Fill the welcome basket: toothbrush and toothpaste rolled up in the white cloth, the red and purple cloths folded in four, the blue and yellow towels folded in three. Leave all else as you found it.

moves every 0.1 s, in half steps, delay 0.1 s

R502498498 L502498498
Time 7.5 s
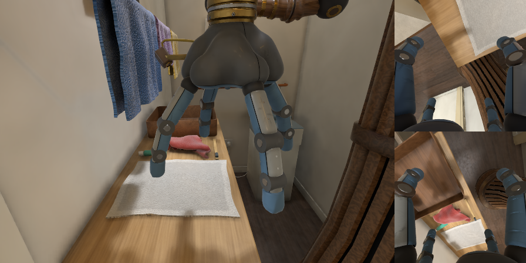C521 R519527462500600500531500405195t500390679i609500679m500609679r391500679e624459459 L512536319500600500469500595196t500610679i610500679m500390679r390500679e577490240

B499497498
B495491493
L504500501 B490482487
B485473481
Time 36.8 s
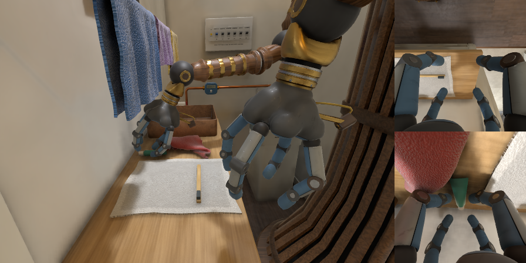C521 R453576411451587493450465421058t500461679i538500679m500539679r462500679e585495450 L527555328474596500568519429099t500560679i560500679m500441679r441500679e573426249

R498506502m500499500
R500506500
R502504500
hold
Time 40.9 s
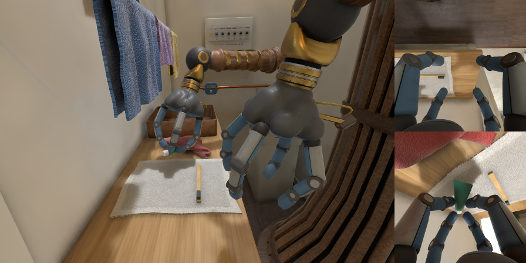C521 R480565387469587461519465408031t500472678i525503677m500522675r478500676e598499456 L527555328474596500568519429099t500560679i560500679m500441679r441500679e573426249

R521502467502472500500
R521502467502472500500
R523504468500472498500
R521506467500470498500
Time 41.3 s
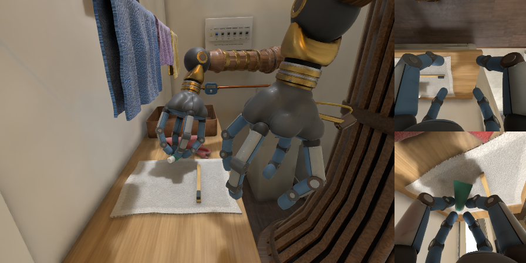C521 R485567378480587456541466415031t500472678i525503677m500522675r478500676e594498455 L527555328474596500568519429099t500560679i560500679m500441679r441500679e573426249

R519506465500470500500
R519506467500472500500e478492477
R518508469498472500500
R519506467498474500500
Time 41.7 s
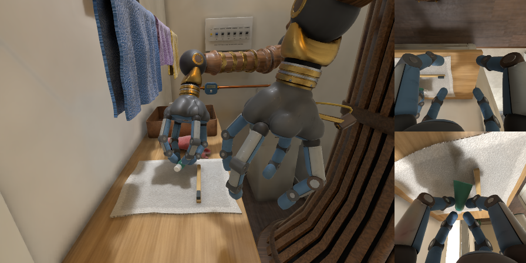C521 R489569370490587452559466427031t500472678i525503677m500522675r478500676e590496451 L527555328474596500568519429099t500560679i560500679m500441679r441500679e573426249

R516508473498476500500
R513506474498478500500
R512506480498482498500
R509504484498484500500
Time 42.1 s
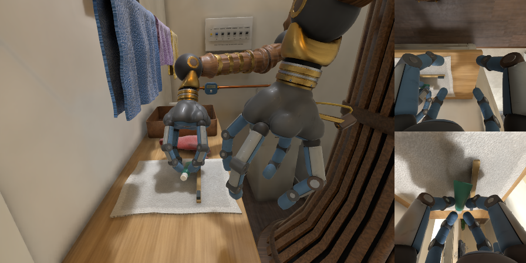C521 R492571364499587450569465437031t500472678i525503677m500522675r478500676e585495448 L527555328474596500568519429099t500560679i560500679m500441679r441500679e573426249

R507504487498488500500
R506502491498492500500
hold
hold
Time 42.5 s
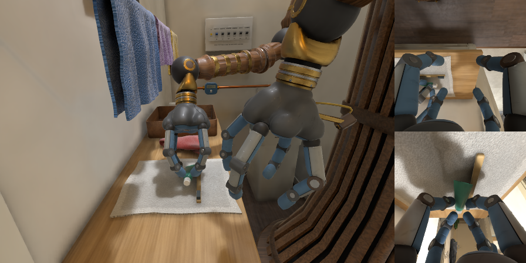C521 R493571362501586449572464441031t500472678i525503677m500522675r478500676e583494447 L527555328474596500568519429099t500560679i560500679m500441679r441500679e573426249

hold
R504502503
R502506502502500500500
R502510502
R502512500
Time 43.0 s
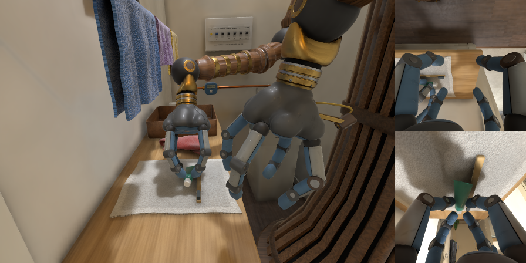C521 R493573362501587450572465441031t500472678i525503677m500522675r478500676e583493446 L527555328474596500568519429099t500560679i560500679m500441679r441500679e573426249

R504512501
R504510503
R504508503500502500500
R502506502
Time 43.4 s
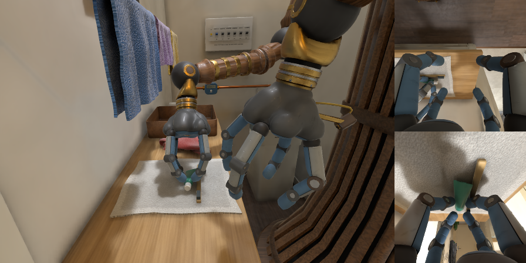C521 R493576362501587450572465440031t500472678i525503677m500522675r478500676e582493446 L527555328474596500568519429099t500560679i560500679m500441679r441500679e573426249

hold
R504500503
hold
hold
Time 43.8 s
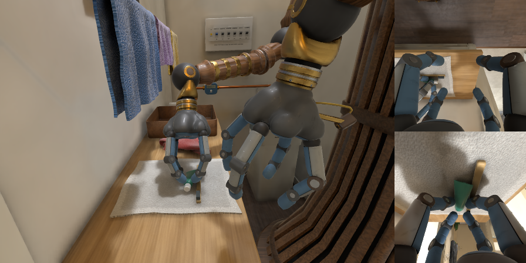C521 R493576362501587450572465440031t500472679i524503677m500522675r478500676e582493446 L527555328474596500568519429099t500560679i560500679m500441679r441500679e573426249

R502500500t500505498i496497499m500499500r501500500
Rt500503499i499497500m500502501r498500501
R502498500500498500500t500497500i506496502m500508503r491500502
Ri507496502m500509503r491500503
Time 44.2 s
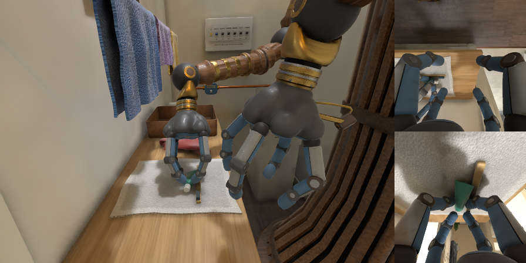C521 R493576362501587450572465441034t500470679i525504677m500524677r476500677e582493446 L527555328474596500568519429099t500560679i560500679m500441679r441500679e573426249

R502498502t500492500i513496502m500512502r487500502
R504498503t500497500i510497502m500505501r495500501
R504496503t500494500i516497502m500508500r492500500
R504496503t500498500i513498503m500504500r497500500
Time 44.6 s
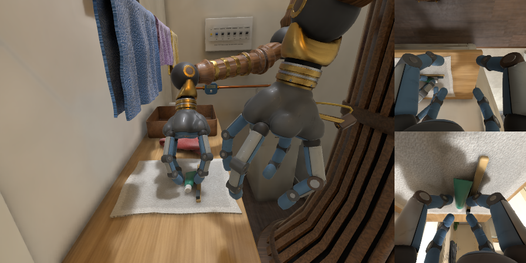C521 R493575362502587450572465441050t500464679i532501677m500534679r466500679e582493446 L527555328474596500568519429099t500560679i560500679m500441679r441500679e573426249

R504492503t500496500i516498503m500505500r495500500
R505488505i514498503m500503500
R505482507t500498500i513498502m500503500r497500500
R505478507t500498500i509499502r497500500
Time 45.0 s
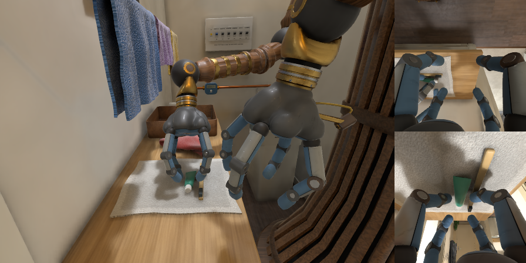C521 R493573362502587450572465441059t500461679i546499679m500539678r461500679e583494447 L526555328474596500568519429099t500560679i560500679m500441679r441500679e573426249

R505474507i504500501r498500500
R505472507t500498500i495501499m500502500r498500500
R505476505i493501499
R505484505i493501499
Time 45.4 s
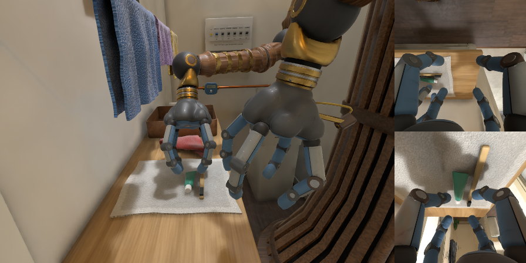C521 R494568363501587450572465441063t500458679i546499679m500541679r459500679e585494448 L527555328474596500568519429099t500560679i560500679m500441679r441500679e573426249

R503490505
hold
hold
hold
R505498505502506498500t500499500i501500500m500501500r499500500 L498500502498500498500t500499500i499500500
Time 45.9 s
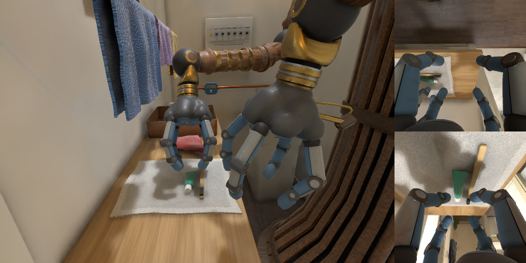C521 R494567364502587450572465441064t500458679i542500679m500542679r458500679e585495448 L527555328474596500568519429099t500560679i560500679m500441679r441500679e573426249

R510496510505512497500t500498500m500502500r498500500 L492502500t500499500i500501500m500501500r501500500e495504503
R511496515505516497500 L489502502501500496500t500496499i495500499m500506499r505500499e493504505
R513496517507520497500t500498500i502500500m500502500r498500500 L487504502501500494500t500498500i498500500m500501500r502500500e482496507
R514496519507522495500t500499500 L484504501499500494500t500497500i496500500m500504500r504500500e482500509
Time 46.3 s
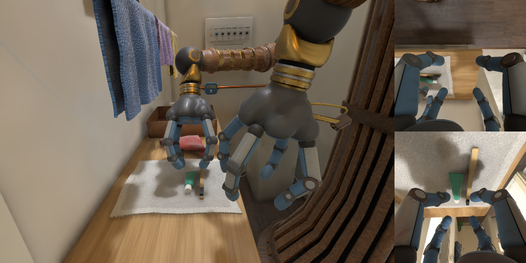C521 R496566366499588453565465433068t500456679i543500679m500544679r457500679e589496450 L524556328476597500568517429094t500557678i557500678m500444679r443500678e571426250

R516496522507526495500t500499500i502500500m500502500r498500500 L482506500499500494500t500501500i501500500m500499500r499500500e486506509
R516496524509528496500t500499500m500501500 L480506500499500494500t500500501i500500501e486508509
R518494524509530496500t500498500i502500500m500502500r498500500 L477506502499500494500m500499500r499500500e484506511
R520494524509532498500m500501500 L479508502500500492500t500499500e477502514
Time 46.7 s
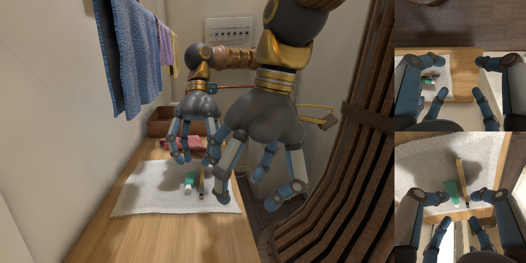C521 R498566371493591460549468419071t500455679i545500679m500545679r455500679e595498452 L520558328481598500569513429094t500557679i557500679m500444679r443500678e568428252

R521496527509534498500t500498500i502500500m500502500r498500500 L477508502500500492500t500498499i498500499m500501500r501500500
R521494527507536497500r499500500 L475506501500500492500i499500499e473500515
R519494526506536499500t500498500i502500500m500502500r498500500 L474506499500500492500t500499500i498500500m500502500r502500500e479506514
R519494526506536499500t500499500r499500500 L476508499500500492500t500498500i496500500m500504500r503500500
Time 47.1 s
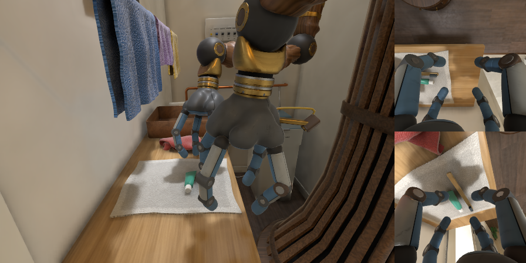C521 R502564376485594468524472407075t500453679i547500679m500547679r453500679e602499456 L514560328488599500570508429092t500555678i555500678m500444679r444500679e563428255

R519494526506536499500t500499500i502500500m500502500r498500500 L478508500499500494500t500499500i499500500m500502500r501500500
R519496526504534501500t500499500 L475506501499500494500t500498500i497500500m500503500r503500500e478506516
R518496524504532503500t500498500i502500500m500502500r498500500 L477506502500500492500t500496499i494500499m500506499r506500499e485510513
R518496522504530503500m500501500 L480504500501500494500t500499500i498500500m500502500r502500500
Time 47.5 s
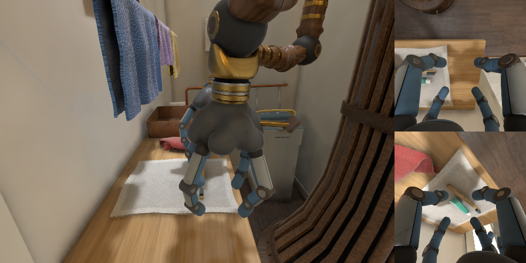C521 R506564382477595477498476403078t500451679i549500679m500549679r451500679e608500459 L509562327494600499570504429086t500553678i553500679m500448679r447500678e558429258

R516496520502528502500t500498500i502500500m500502500r498500500 L482504500501500496500i501500500m500499500r499500500
R514496519502526502500m500501500r499500500 L485504501499500496500t500501501r498500501
R511496516502522502500i502500500m500502500r498500500 L487504504499500496500t500501500i501500500m500499500
R509496514500516502500t500499500r499500500 L489502502501500496500t500497499i495500499m500505499r505500499
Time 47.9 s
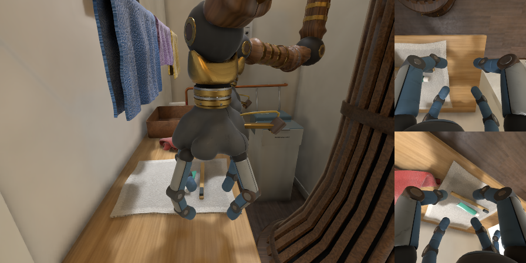C521 R509563386471594484477477405082t500449679i551500679m500551679r449500679e612501462 L505563327498600500570501429085t500553679i552500678m500448678r447500679e555430261

R508498512500512502500 L492502500t500500501i501500500m500499500r501500500
R507498506500508502500 Lt500497500i497500500m500503500r504500499
L502498502498500500500t500500501i502500501m500498501r498500501
hold
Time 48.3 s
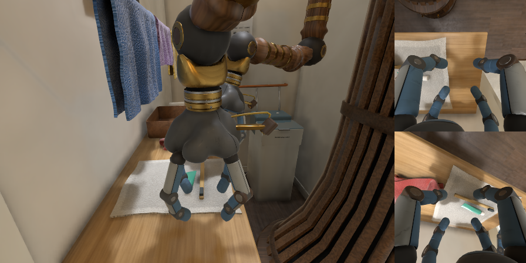C521 R510563388469594486470477408084t500448679i552500679m500552679r449500679e614501463 L503564327500600500570500429081t500551679i550500678m500450678r450500678e553430262

Lt500501500
hold
Le519522498
L504498503e542546494
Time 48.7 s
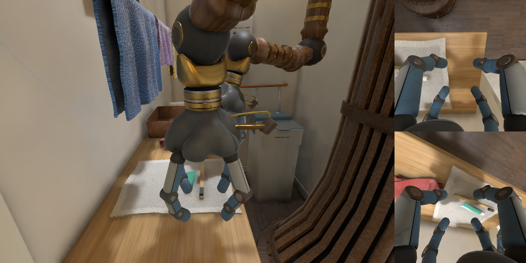C521 R510563388469594486470477407084t500448679i552500679m500552679r449500679e614501463 L503564327500600499570500429083t500551679i551500679m500449679r448500679e555432262

Le549556498
L504498501500500500500e549554502
R502500502 Le548554506
Le547556510
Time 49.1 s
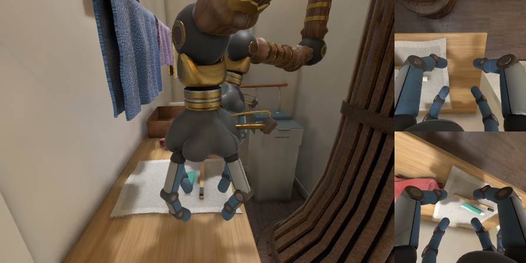C521 R510563388469594486470477407084t500448679i552500679m500552679r449500679e614501463 L503564327501600500570500429083t500552679i551500679m500449679r448500679e566444261

Le546556513
Le545556517
Le543554521
Le542554525
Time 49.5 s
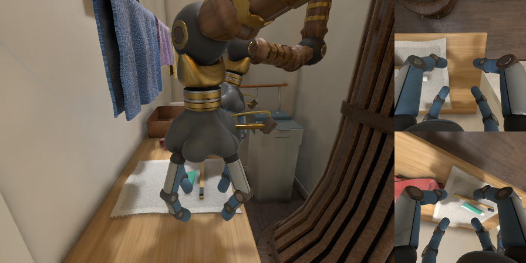C521 R510563388469594486470477407084t500448679i552500679m500552679r449500679e614501463 L503564327501600500570500429083t500552679i551500679m500449679r448500679e577456264

Le541554529
Le538552532
Le538550534
Le535550538
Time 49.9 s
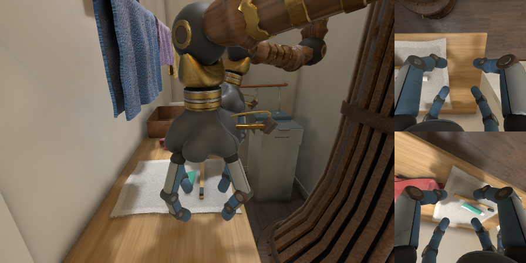C521 R510563388469594486470477407084t500448679i552500679m500552679r449500679e614501463 L503564327500600500570500429083t500552679i551500679m500449679r448500679e587467271

Le534548542
Le532546545
Le529544547
Le527544548
